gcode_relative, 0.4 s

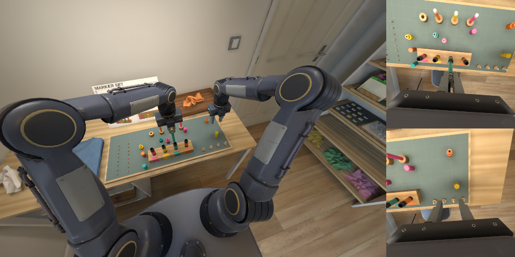R 476 -285 201, 0 0 -100, 1 -100 0, 40. L 444 -27 243, 0 0 -100, 1 -100 0, 9. Base. Camera 45 -22 758, 59 -17 -79, -28 -96 0

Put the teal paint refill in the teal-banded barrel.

T2 G91 G1 X0.9 Y-1.3 Z-14.8 A-0.2 B0.8 C0.0 S6.3
